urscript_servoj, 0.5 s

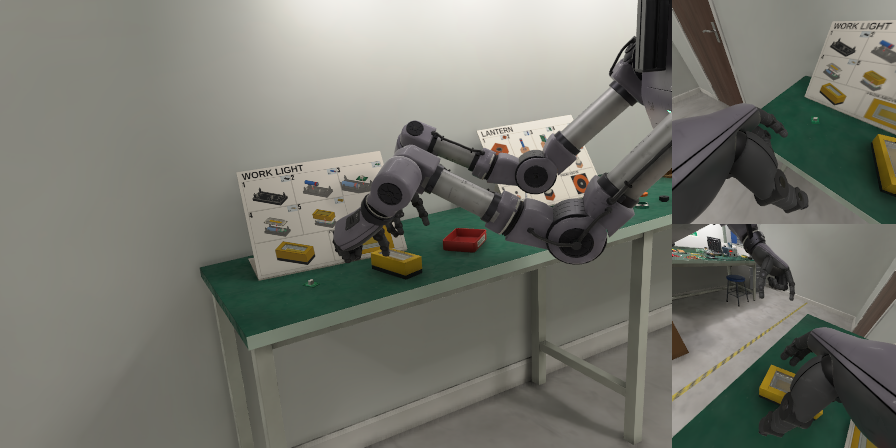R joints 40 4 76 48 -104 -31, 579 -158 113, -33 24 -91, 59 81 0, 84, tips 15 -3 124, 25 96 126, 5 96 125, -11 40 66, -27 38 60. L joints 33 -10 87 13 -82 19, 645 105 135, -3 -52 -86, -100 -4 5, 54, tips 15 1 124, 25 -93 126, 5 -43 74, -11 -40 66, -27 -38 60. Torso joints 437. Base. Camera 385 1126 493, 28 -92 -27, -96 -26 -10
servoj([0.6966, 0.0667, 1.3285, 0.8357, -1.8218, -0.5330]) # right
rq_move(32) # right
set_thumb([0.015, -0.003, 0.124]) # right
set_index([0.025, 0.096, 0.126]) # right
set_middle([0.005, 0.096, 0.125]) # right
set_ring([-0.011, 0.040, 0.066]) # right
set_little([-0.027, 0.038, 0.060]) # right
servoj([0.5762, -0.1705, 1.5207, 0.2310, -1.4262, 0.3275]) # left
rq_move(111) # left
set_thumb([0.015, 0.001, 0.124]) # left
set_index([0.025, -0.093, 0.126]) # left
set_middle([0.005, -0.043, 0.074]) # left
set_ring([-0.011, -0.040, 0.066]) # left
set_little([-0.027, -0.038, 0.060]) # left
set_torso([0.437])
set_base([0.000, 0.000, 0.0000])

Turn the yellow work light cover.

servoj([0.7370, 0.0549, 1.2172, 0.8103, -1.7692, -0.5836]) # right
rq_move(33) # right
set_little([-0.027, 0.037, 0.060]) # right
servoj([0.6101, -0.1947, 1.4277, 0.2085, -1.3662, 0.3224]) # left
rq_move(110) # left
set_index([0.025, -0.094, 0.126]) # left
set_middle([0.005, -0.043, 0.075]) # left
